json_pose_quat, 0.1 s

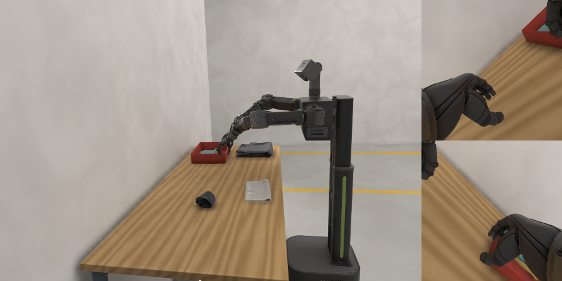R 613 -124 157, 3 1 -100, 100 5 3, 35, tips 12 16 104, 18 63 105, 3 63 105, -11 64 102, -24 66 92. L 604 65 157, 3 1 -100, -100 -5 -3, 36, tips 12 -15 105, 18 -64 105, 3 -64 105, -11 -64 102, -23 -65 92. Base. Camera 261 1931 676, 22 -95 -22, -98 -21 -6
{"right": {"position": [0.613, -0.124, 0.157], "rotation": [0.010, 0.690, 0.723, 0.014], "gripper": 0.035, "thumb": [0.012, 0.016, 0.104], "index": [0.018, 0.063, 0.105], "middle": [0.003, 0.063, 0.105], "ring": [-0.011, 0.064, 0.102], "little": [-0.024, 0.066, 0.092]}, "left": {"position": [0.604, 0.065, 0.157], "rotation": [0.013, -0.723, 0.691, -0.010], "gripper": 0.036, "thumb": [0.012, -0.015, 0.105], "index": [0.018, -0.064, 0.105], "middle": [0.003, -0.064, 0.105], "ring": [-0.011, -0.064, 0.102], "little": [-0.023, -0.065, 0.092]}, "base": [0.000, 0.000, 0.000]}

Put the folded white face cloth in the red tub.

{"right": {"position": [0.613, -0.123, 0.157], "thumb": [0.012, 0.015, 0.104], "ring": [-0.011, 0.063, 0.102], "little": [-0.023, 0.065, 0.092]}, "left": {"position": [0.604, 0.066, 0.157], "thumb": [0.012, -0.016, 0.105], "index": [0.018, -0.063, 0.105], "middle": [0.003, -0.063, 0.105], "ring": [-0.011, -0.063, 0.102]}, "base": [-0.025, 0.059, -0.001]}
